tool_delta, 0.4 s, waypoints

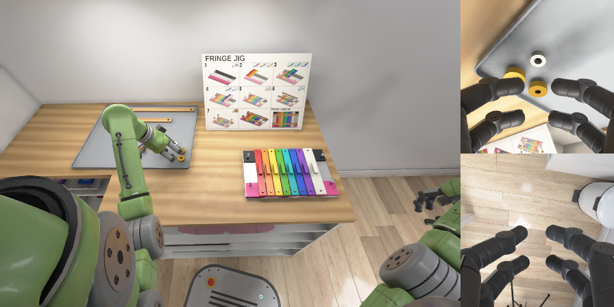R 562 545 191, 0 100 0, -20 0 98, 18, tips 18 -17 147, 18 17 146, -18 17 146, -18 -17 146. L -215 591 452, 30 91 29, -70 0 71, 24, tips 19 20 130, 18 -20 130, -18 -20 131, -18 19 130. Base. Camera 639, 0 80 59, 100 0 0

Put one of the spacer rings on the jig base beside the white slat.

R500500500500500500501i500500500m500500500r500500500 L514503535493500487501t500500499i500500500m500500500r500500500 B500500500
